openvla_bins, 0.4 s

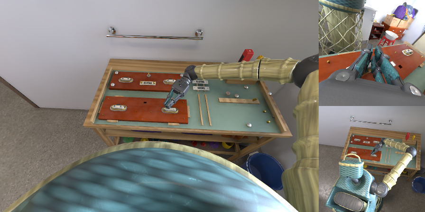R 47 -11 756, -60 78 -17, -78 -52 35, 8. Base. Camera 699, 0 -57 -82

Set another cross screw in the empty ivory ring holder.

128 132 134 128 128 128 0 128 128 128
